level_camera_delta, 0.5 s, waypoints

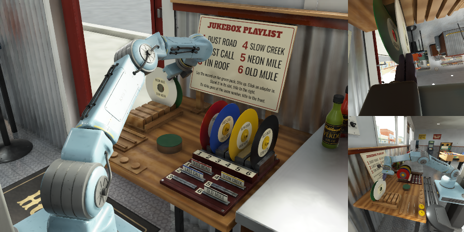R -24 468 1307, -53 71 46, -66 0 -75, 1. Base. Camera 647, -1 44 90, 100 3 0

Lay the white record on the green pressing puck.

R494459438498480490499 B500500500
